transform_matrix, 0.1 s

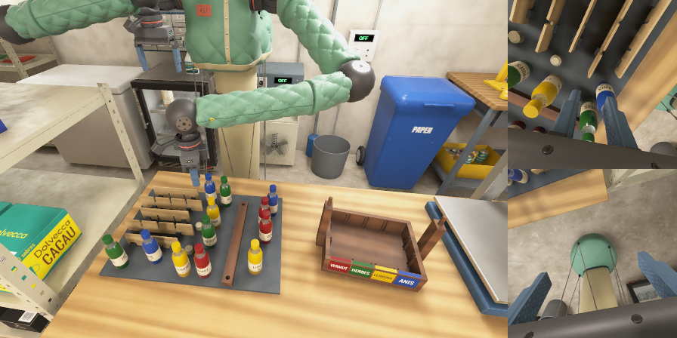R 488 -97 398, 0 0 -100, 0 -100 0, 110. L 743 81 150, 0 0 -100, -95 -32 0, 30. Base. Camera 1276 360 643, -77 -14 -62, -18 98 -1
right matrix: 1.000 0.000 -0.002 0.488 0.000 -1.000 -0.001 -0.097 -0.002 0.001 -1.000 0.398; gripper: 0.110
left matrix: 0.323 -0.946 -0.004 0.743 -0.946 -0.323 0.001 0.081 -0.002 0.003 -1.000 0.150; gripper: 0.030
base: 0.000 0.000 0.000

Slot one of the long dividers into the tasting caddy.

left matrix: 0.205 -0.979 -0.005 0.752 -0.979 -0.205 0.002 0.031 -0.003 0.004 -1.000 0.130
